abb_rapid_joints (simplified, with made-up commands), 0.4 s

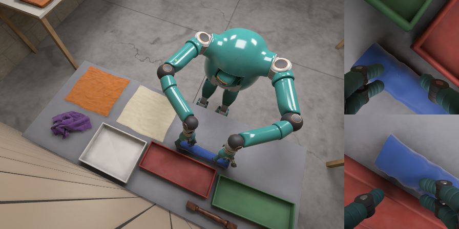R joints 113 46 -85 77 91 -75 -72, 629 -93 85, 19 3 -98, -60 80 -9, 42, tips 0 -30 146, 12 29 147, -12 29 147. L joints 106 48 -75 78 -98 82 0, 632 130 84, 20 3 -98, 58 -81 9, 42, tips 0 30 146, 12 -29 147, -12 -29 147. Torso joints 411. Base. Camera 922 -72 1116, -39 -15 -91, -40 92 2
T_ROB_R: MoveAbsJ [112.9,46.0,-85.0,76.5,90.5,-74.6,-71.6], v10, fine, tool0;
T_ROB_R: g_MoveTo 42.1;
T_ROB_R: Set_thumb [0.0,-30.1,145.5];
T_ROB_R: Set_index [11.5,28.9,146.8];
T_ROB_R: Set_middle [-11.5,29.3,146.9];
T_ROB_L: MoveAbsJ [106.5,48.0,-75.2,77.8,-98.0,82.4,0.1], v10, fine, tool0;
T_ROB_L: g_MoveTo 42.3;
T_ROB_L: Set_thumb [0.0,30.3,145.6];
T_ROB_L: Set_index [11.5,-29.3,146.9];
T_ROB_L: Set_middle [-11.5,-29.0,146.8];
Set_torso [410.7];
Set_base [0.0,0.0,0.0];

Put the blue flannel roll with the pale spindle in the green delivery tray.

T_ROB_R: MoveAbsJ [112.5,45.6,-84.1,76.0,91.1,-75.9,-86.8], v20, fine, tool0;
T_ROB_R: g_MoveTo 48.0;
T_ROB_R: Set_thumb [0.0,-33.5,145.5];
T_ROB_R: Set_index [11.5,32.4,146.8];
T_ROB_R: Set_middle [-11.5,31.8,146.9];
T_ROB_L: MoveAbsJ [105.8,47.9,-74.1,77.0,-96.8,83.9,13.7], v20, fine, tool0;
T_ROB_L: g_MoveTo 47.5;
T_ROB_L: Set_thumb [0.0,31.9,145.6];
T_ROB_L: Set_index [11.5,-31.8,146.9];
T_ROB_L: Set_middle [-11.5,-32.4,146.8];
Set_base [0.1,0.1,0.0];
